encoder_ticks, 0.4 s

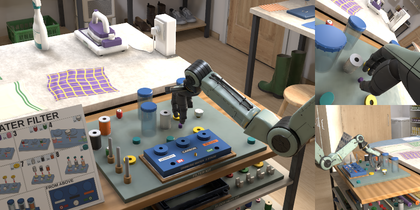R joints -34 25 90 -22 -85 35, 640 309 69, -1 0 -100, 100 -9 -1, 26, tips 19 34 149, 30 79 150, 8 79 150, -13 48 80. Torso joints 689. Base. Camera -702 812 927, 83 -26 -49, -29 -96 0
1656,2330,3073,1795,1077,2450,26,19,34,149,30,79,150,8,79,150,-13,48,80,689,0,0,2048

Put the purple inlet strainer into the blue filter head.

1657,2324,3069,1794,1090,2453,26,20,34,149,30,79,150,8,79,150,-13,48,79,689,0,0,2048
